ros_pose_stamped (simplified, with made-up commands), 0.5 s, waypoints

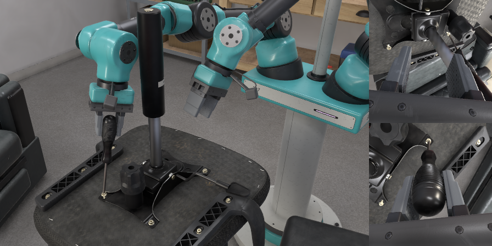R 894 -113 973, 28 5 -96, 84 -49 22, 33. L 720 16 1000, 47 -13 -87, 88 8 47, 49. Camera 1319 519 1450, -63 -57 -53, -67 74 0
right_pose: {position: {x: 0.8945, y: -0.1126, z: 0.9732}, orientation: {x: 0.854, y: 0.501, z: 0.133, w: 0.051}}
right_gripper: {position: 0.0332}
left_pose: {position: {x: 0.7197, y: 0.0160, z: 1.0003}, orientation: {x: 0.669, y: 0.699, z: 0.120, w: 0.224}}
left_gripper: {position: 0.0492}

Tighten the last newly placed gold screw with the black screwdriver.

right_pose: {position: {x: 0.8933, y: -0.1130, z: 0.9699}, orientation: {x: 0.991, y: 0.014, z: 0.134, w: -0.017}}
right_gripper: {position: 0.0000}
left_pose: {position: {x: 0.7196, y: 0.0161, z: 1.0002}, orientation: {x: 0.669, y: 0.699, z: 0.120, w: 0.224}}
